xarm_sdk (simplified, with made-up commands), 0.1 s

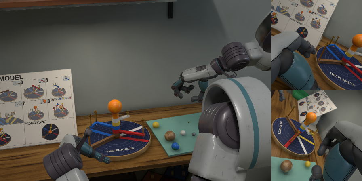R 569 142 184, 22 18 -96, 37 89 25, 15, tips 24 33 133, 26 83 135, 9 54 93. L 418 533 103, 48 -63 -61, -82 -57 -5, 119, tips 21 14 152, 30 -130 154, 6 -130 155. Base. Camera -573 572 757, 90 -18 -40, -20 -98 -2
right.set_servo_cartesian([569.3, 141.9, 184.3, 165.4, 7.7, 155.3])
right.set_gripper_position(105)
right.move_thumb(23.9, 33.2, 133.2)
right.move_index(25.7, 82.6, 134.9)
right.move_middle(8.9, 54.1, 93.1)
left.set_servo_cartesian([417.9, 533.3, 102.7, -175.0, -52.3, -59.4])
left.set_gripper_position(850)
left.move_thumb(21.4, 13.7, 151.9)
left.move_index(29.9, -129.6, 153.6)
left.move_middle(5.8, -130.1, 154.5)
base.move(0.0, 0.0, 0.0)

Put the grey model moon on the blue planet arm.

right.set_servo_cartesian([572.6, 134.4, 166.9, 164.8, 16.3, 159.2])
right.set_gripper_position(110)
right.move_thumb(23.8, 33.2, 133.6)
right.move_index(25.6, 82.4, 134.8)
right.move_middle(8.9, 54.1, 93.2)
left.set_servo_cartesian([418.1, 533.4, 102.7, -175.0, -52.3, -59.4])
left.move_thumb(21.3, 13.5, 151.9)
left.move_middle(5.8, -130.3, 154.5)
